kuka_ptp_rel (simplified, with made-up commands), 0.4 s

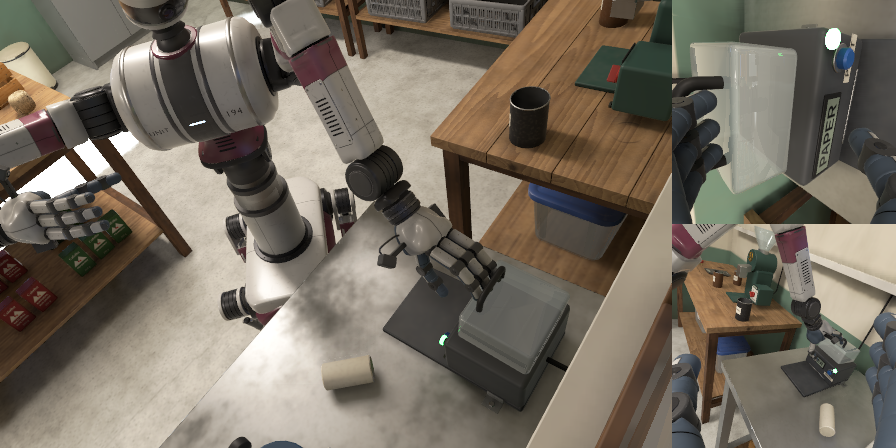R joints 119 57 77 103 6 -57 -14, 481 -88 1259, -18 98 -7, 92 20 35, 126, tips 0 -75 145, 23 74 147, 0 74 147, -23 74 147. L joints 149 2 -15 112 40 15 -11, 629 431 1011, 59 41 -69, -50 -49 -71, 100, tips 0 61 146, 23 -57 147, 0 -57 147, -23 -57 147. Torso joints 194. Camera 1073 341 1718, -67 -11 -74, 10 97 -23

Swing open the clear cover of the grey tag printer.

R: PTP_REL {A1 -0.01, A2 -0.07, A3 0.00, A4 -0.07, A5 0.00, A6 0.00, A7 0.01}
L: PTP_REL {A1 -1.04, A2 0.95, A3 -7.25, A4 -12.46, A5 0.17, A6 -17.71, A7 -2.08}
L: GRIP(68.9)
L: SET_thumb({thumb_x 0.0, thumb_y -21.0, thumb_z 0.5})
L: SET_index({index_x 0.0, index_y 10.4, index_z 0.7})
L: SET_middle({middle_x 0.0, middle_y 10.4, middle_z 0.7})
L: SET_ring({ring_x 0.0, ring_y 10.4, ring_z 0.8})
